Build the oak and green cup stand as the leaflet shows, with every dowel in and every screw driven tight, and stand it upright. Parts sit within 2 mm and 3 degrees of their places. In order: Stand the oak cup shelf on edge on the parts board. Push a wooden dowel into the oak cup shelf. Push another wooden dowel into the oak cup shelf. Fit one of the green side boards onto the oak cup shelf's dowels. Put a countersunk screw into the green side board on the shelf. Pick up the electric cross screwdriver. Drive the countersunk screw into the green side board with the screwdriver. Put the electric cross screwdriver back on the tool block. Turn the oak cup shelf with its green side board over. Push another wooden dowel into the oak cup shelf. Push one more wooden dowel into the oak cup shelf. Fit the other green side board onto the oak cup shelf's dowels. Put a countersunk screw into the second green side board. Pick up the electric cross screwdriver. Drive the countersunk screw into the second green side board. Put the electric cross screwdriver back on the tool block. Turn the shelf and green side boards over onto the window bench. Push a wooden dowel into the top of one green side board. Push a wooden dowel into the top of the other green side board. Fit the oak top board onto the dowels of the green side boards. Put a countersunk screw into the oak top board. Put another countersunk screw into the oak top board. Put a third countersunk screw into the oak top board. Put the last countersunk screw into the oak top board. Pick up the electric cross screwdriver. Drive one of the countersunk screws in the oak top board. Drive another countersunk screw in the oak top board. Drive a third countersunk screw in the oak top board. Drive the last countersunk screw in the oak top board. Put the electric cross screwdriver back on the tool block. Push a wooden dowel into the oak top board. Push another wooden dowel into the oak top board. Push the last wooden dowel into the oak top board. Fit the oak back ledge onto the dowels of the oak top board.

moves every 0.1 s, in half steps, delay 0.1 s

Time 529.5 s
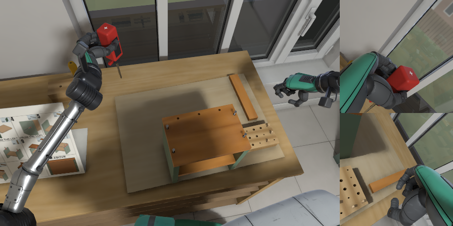C560 R603672365500600500425500566009t517529606i518565608m507543574r490541566l479539559e654647277 L460619381556524579582499442037t516481624i520428625m504428626r488428622l472433609e416634256

L594456488501540498500e507508533
L594456488500540500500
L594454488500542500500t501485497r499502500
L594458488500542500500
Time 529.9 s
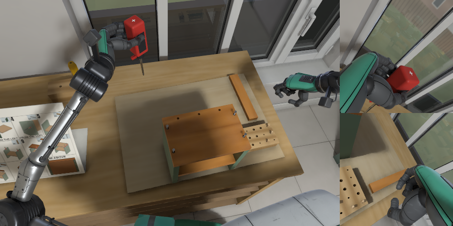C560 R603672365500600500425500566009t517529606i518565608m507543574r490541566l479539559e654647277 L480610378576524560562499422037t516481624i520428625m504428626r488428622l472433609e418636263

L593458489501540498500
L595456490501540498500
L589458489501538498500
L556472491500524500500
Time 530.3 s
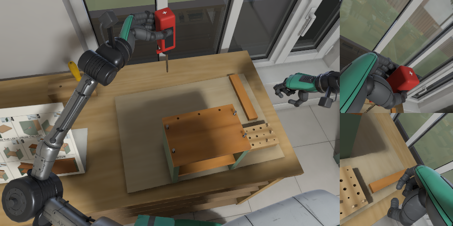C560 R603672365500600500425500566009t517529606i518565608m507543574r490541566l479539559e654647277 L500602376590523536537499407037t516481624i520428625m504428626r487428622l472433609e423639276

L520488494
hold
L497500498
hold
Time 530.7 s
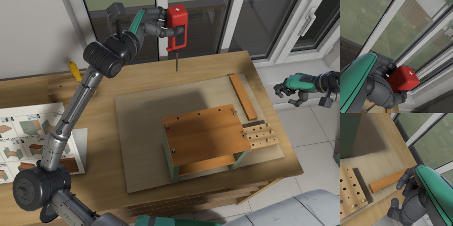C560 R603672365500600500425500566009t517529606i518565608m507543574r490541566l479539559e654647277 L505599374593524529530499405037t516481624i520428625m504428626r487428622l472433609e427640282

Lt500485498m500506498r501502499
L502500501
L500500500
hold
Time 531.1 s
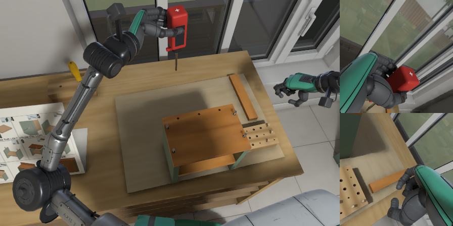C560 R603672365500600500425500566009t517529606i518565608m507543574r490541566l479539559e654647277 L505600375593524529530499405038t515481624i520429625m504429626r487429621l472433609e427640282

L498498499
hold
hold
B496500500
B485500500
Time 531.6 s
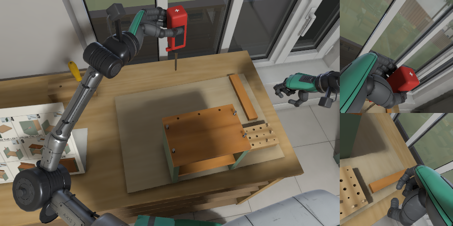C560 R603672365500600500425500566009t517529606i518565608m507543574r490541566l479539559e654647277 L505600375593524529530499405038t514481625i520429625m504429626r488429621l472433609e427640282

B470500500
Lt502484497i501508499m501505498r500501500 B457500500
L498488477503500499500 B447500500
B441500500
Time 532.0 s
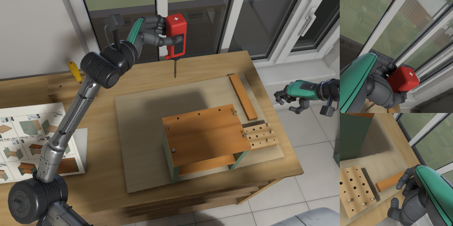C560 R602673356500600499425500566009t517529606i518565608m507543574r490541566l479539559e653647266 L504601366593524529530498405038t514481625i520429625m504429626r488428621l472433609e426640271

B441500499
B448500499
B458500500
B471500500
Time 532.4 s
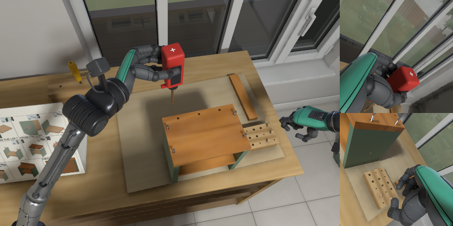C560 R600672330500600500425500567009t517529606i518565608m507543574r490541566l479539559e651647242 L502599339593523529530500405038t515481625i521429626m504429625r488428622l473433609e424640247

hold
hold
hold
hold
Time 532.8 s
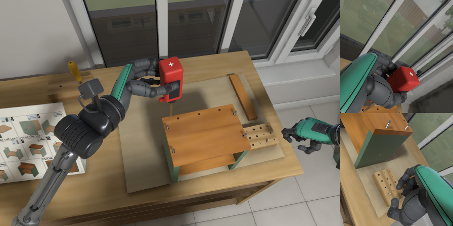C560 R600672323500600500425500567009t517529606i518565608m507543574r490541566l479539559e651647235 L501599332593523529530500405038t515481625i521429626m504429625r488428622l473433609e423640240

hold
hold
L497516493499490502500
L494538498499482504500
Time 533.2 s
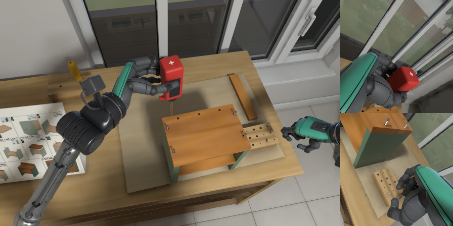C560 R600672323500600500425500567009t517529606i518565608m507543574r490541566l479539559e651647235 L502600333593523529530499405038t515481625i521429626m504429625r488428622l473433609e423640240

L496546499
L499536497499496502500
L501520496
Lt503483497l499500500
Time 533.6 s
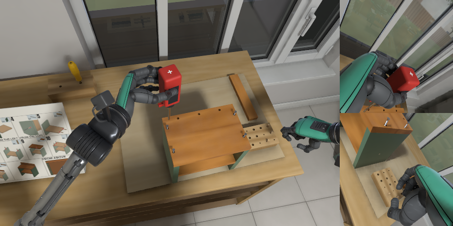C560 R600672324500600500425500567009t517529606i518565608m507543574r490541566l479539559e651647235 L501608333590525536538499407038t515481625i521429626m504429625r488428622l473433609e420641236

hold
hold
L500498500
Lt502484497l501501500
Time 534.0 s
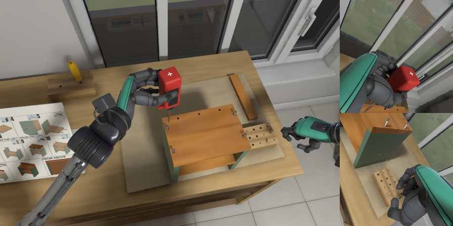C560 R600672323500600500425500567009t517529606i518565608m507543574r490541566l479539559e651647235 L501609333590526536538499407037t516481625i521429626m504428625r488428622l472433609e420641235

hold
L499496497
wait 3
L499502497
L496508495
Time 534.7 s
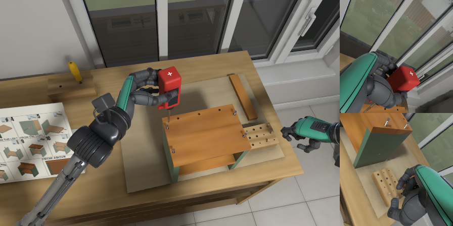C560 R600672323500600500425500567009t517529606i518565608m507543574r490541566l479539559e651647235 L501609333590526536538499407038t516481625i521429626m504428625r488428622l473433609e420641235

L493510496
L495510497
L497510498
L499512497
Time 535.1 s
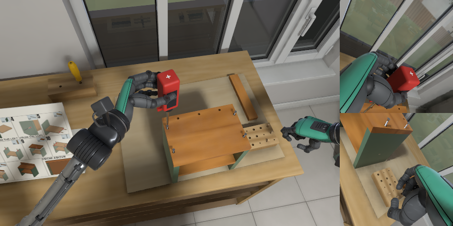C560 R600672323500600500425500567009t517529606i518565608m507543574r490541566l479539559e651647235 L500611332590525536538499407038t516481625i521429626m504428625r488428622l473433609e419641233

L501512498
L501510498
hold
L498502499t501484497l499500500
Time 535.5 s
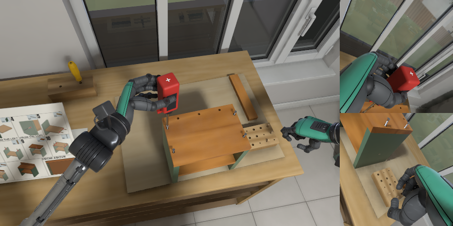C560 R600672323500600500425500567009t517529606i518565608m507543574r490541566l479539559e651647235 L500614332590525536538499407038t516481625i521429626m504429625r488428622l473433609e418642232

hold
R500500500 L500502500
hold
Lt500482496i499509498l501501500
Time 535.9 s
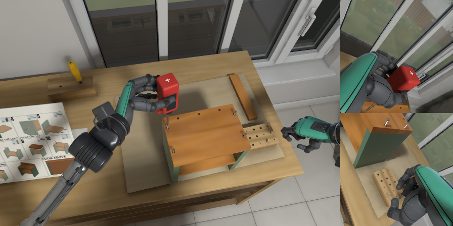C560 R600672323500600500425500567009t517529606i518565608m507543574r490541566l479539559e651647235 L499614332590525536538499407038t516481625i521429626m504429625r488428622l472433609e418641232

L500506500t501476494i499513497m500507498r500502500
L500510500t501475494
L500512500t500476494r500503500l500501500
L500514500
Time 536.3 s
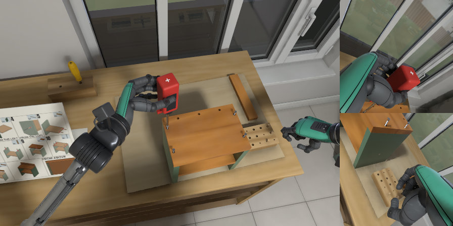C560 R600672323500600500425500567009t517529606i518565608m507543574r490541566l479539559e651647235 L500614332590525536538500407037t517480625i521429626m505428625r488428622l473433609e418642231

L501516503
L501516503r500503499
L502518504497500501500
L502520504
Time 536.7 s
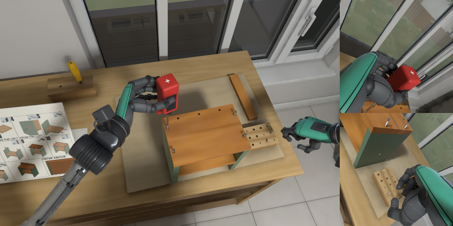C560 R600672323500600500425500567009t517529606i518565608m507543574r490541566l479539559e651647235 L499614331590525537538501407037t518480625i522429626m505429625r488429622l473434609e418642231

Lt497476493l499500500
hold
hold
L502520504t497472492i499516496m500508498
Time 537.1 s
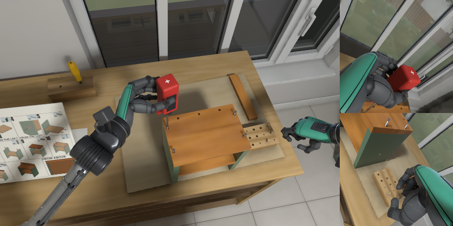C560 R600672323500600500425500567009t517529606i518565608m507543574r490541566l479539559e651647235 L499615331589524537538501408037t518480624i522429626m505429625r488429622l473434609e418642231

L502522504t498464488i499520494m500511497r500504499l500501500
Lt498463487i499521494
L502522504t498462487i498522494m500512497l500502500
hold
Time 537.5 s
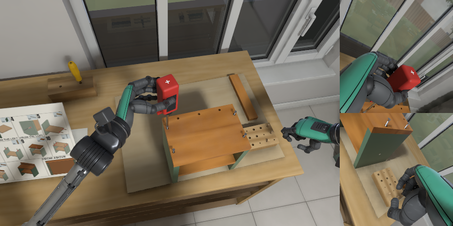C560 R600672323500600500425500567009t517529606i518565608m507543574r490541566l479539559e651647235 L499615331590524537538501408036t518480624i522429626m505429625r488429621l473434609e418642230

L501522506t498462486
Lt501462486m499512496r500504499
L502522504
L502522504
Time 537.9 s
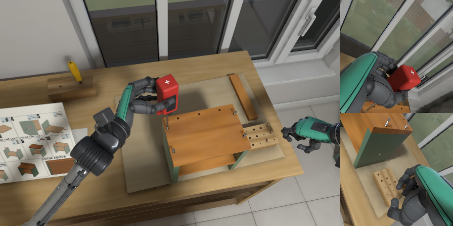C560 R600672323500600500425500567009t517529606i518565608m507543574r490541566l479539559e651647235 L499615331589524538538502408036t518480625i522429626m505429625r488429621l473435609e418642230

hold
hold
L504522505
hold
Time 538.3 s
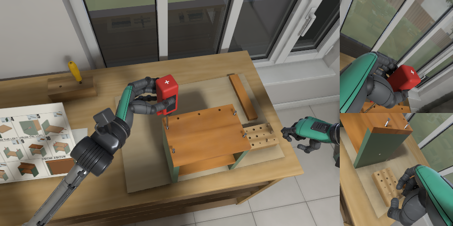C560 R600672323500600500425500567009t517529606i518565608m507543574r490541566l479539559e651647235 L499616332589524538538502408036t519480625i522429626m505429625r488430621l473435609e418642230

L503522502
L503522502
hold
hold
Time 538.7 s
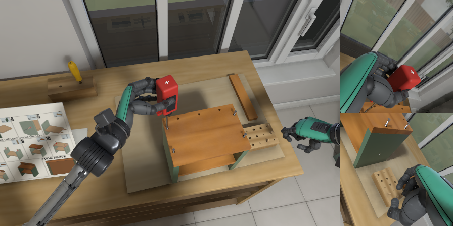C560 R600672323500600500425500567009t517529606i518565608m507543574r490541566l479539559e651647235 L499616332589524538539502408036t519480625i522429626m505429625r488430621l473435609e417642230

L504522505
hold
L503522502
L503522502
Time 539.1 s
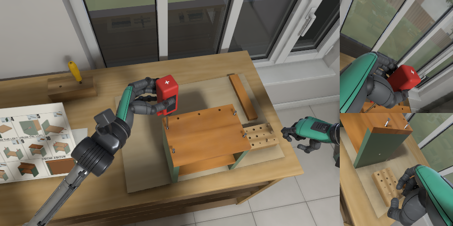C560 R600672323500600500425500567009t517529606i518565608m507543574r490541566l479539559e651647235 L499616332589524538539502408036t519480625i522429626m505429625r488430621l473435609e418642230

hold
hold
L504524505t501457483i499525492m500513496r500505499
L505528503t502453479i499527490m500515495
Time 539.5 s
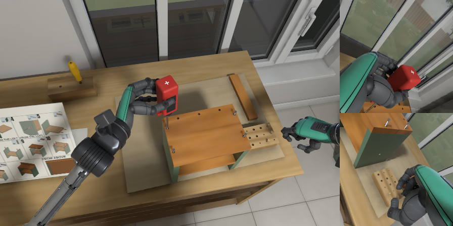C560 R600672323500600500425500567009t517529606i518565608m507543574r490541566l479539559e651647235 L499617332589524538539502408036t519480625i522429626m505429625r488430621l473435609e417642230

L503528502t502452478i498528490
Lr500505499
hold
L504528505
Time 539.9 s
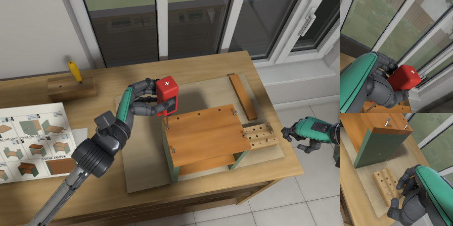C560 R600672323500600500425500567009t517529606i518565608m507543574r490541566l479539559e651647235 L499617331589524538539502408036t520480625i522429626m505429625r488430621l473435609e417642229

hold
hold
L504528505
hold
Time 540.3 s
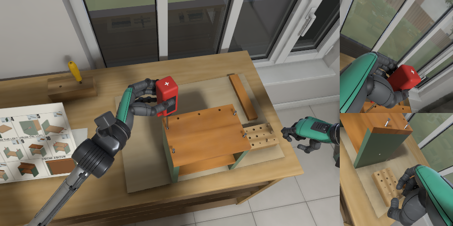C560 R600672323500600500425500567009t517529606i518565608m507543574r490541566l479539559e651647235 L499617331589524538539503408036t520480625i522429626m505429625r488430621l473435609e417642229

hold
hold
L505528503
hold
